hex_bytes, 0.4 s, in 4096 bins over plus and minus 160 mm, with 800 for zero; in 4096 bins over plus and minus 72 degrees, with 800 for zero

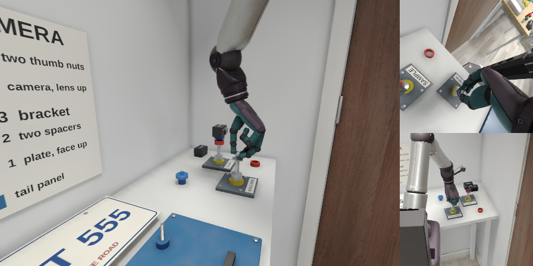R 105 158 478, -31 95 7, 93 31 -18, 8, tips 16 35 124, 24 59 125, 7 58 125, -10 43 56, -22 42 51. Base. Camera 259, 0 22 98, 100 -1 0

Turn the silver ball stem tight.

80D8078107F38D5A81FFF7EC8037F58087FB7FA7F78037F9800800800800800800800800800
